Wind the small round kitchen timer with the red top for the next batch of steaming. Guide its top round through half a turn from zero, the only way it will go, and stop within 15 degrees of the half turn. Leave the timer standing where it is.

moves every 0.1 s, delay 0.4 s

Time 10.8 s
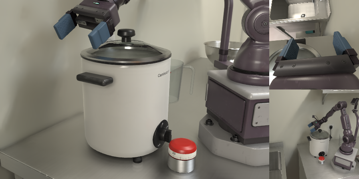C519 R467522407449551431416488553094e544445426

hold
R501497497502499502500
R501492493505497504500
R505487487510494506500
R509485482515492507500
R517487478522491506500
R524489476528490505500
R529493475531488503500
R531497477531487501500
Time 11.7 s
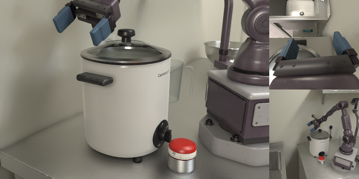C519 R469518404450555433414477546094e548444424

R535503478530486499500
R539507479530484497500
R543513481528482496500
R545518482524479496500
R546525483519477497500
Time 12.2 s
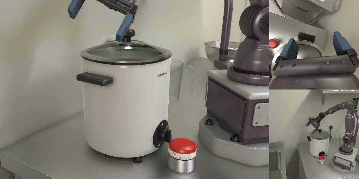C519 R483514391457581459410457509094e567439418

R545531486512475499500
R542536490509474496500
R537538496510475491500
R532541501512476487500
R529544505513476485500
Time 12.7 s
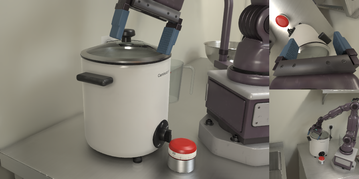C519 R506524380472595485415468459094e576438417

R524547509511475488500
R518549513507474493500
R512546514503475497500
R507540513501478498500
R503532512500485499500
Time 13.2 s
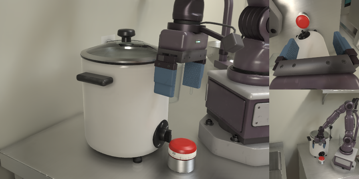C519 R524546380496600496440494420094e566439413

R501525510500494499500
R500516507501499499500
hold
hold
R500500500
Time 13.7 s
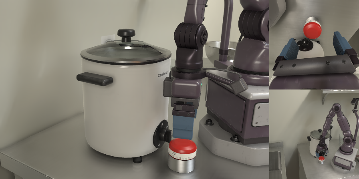C519 R529567387501600500474501404094e544446405

hold
R500500500
R499502500500498501500
R499507500499495501500
R500513500499495501500
R499518500
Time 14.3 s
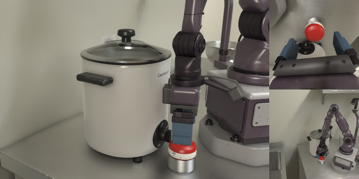C519 R529570388502600501474502404094e540449402

R499519500499500501491
R500518500
R500514500500500500484
R500508500
R500504500
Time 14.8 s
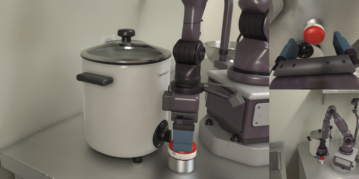C519 R528575388501600500479501402094e537453397

hold
R500500500
R500499500500500500478
hold
hold
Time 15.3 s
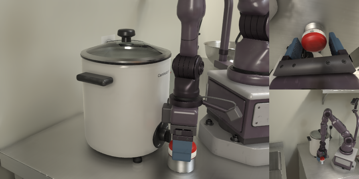C519 R528582388501600500479500402073e533458391

R500500500
hold
R500503500
R500506500
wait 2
R500506500500502500500
R500507500500513500500
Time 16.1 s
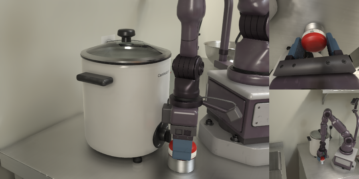C519 R528582388500600500479500402061e533458391

R500507500500525500500
R500507500500536500500
R500507500500544500500
R500507500500547500500
R500507501501548500500
R500507501501548500500
R500506501501548499500
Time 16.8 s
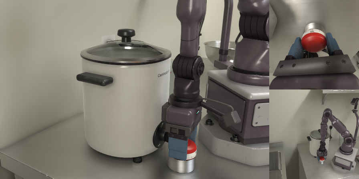C519 R528582388500600500449500414061e533458391

R500507501501544499500
R500507500501538499500
R501507500501528499500
R501507500501515499500
hold
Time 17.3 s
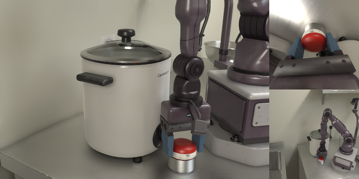C519 R528582388500600500402500483061e532458391

hold
R501504500
R501501500500500499511
hold
hold
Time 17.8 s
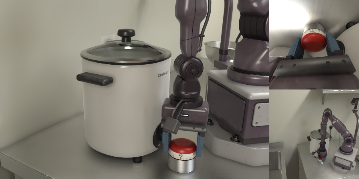C519 R528582388500600500403500523061e532458391

hold
R500499500500499500500
R499499500500492500500
R499498500500483500500
R500499500500468500500
R501500500500455500500
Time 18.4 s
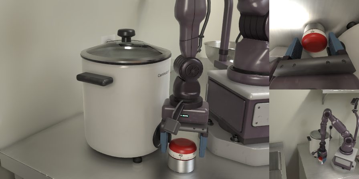C519 R529582388501600500403501523072e532459391

R500500500500448500500
R500500500500446500500
R500500500500447500500
R500500501500449500500
R500500501500458500500
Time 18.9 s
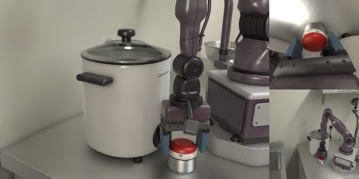C519 R529582388501600501402501479072e533458391

R500500500500468500500
R500500499500479500500
R500500500500488500500
hold
hold
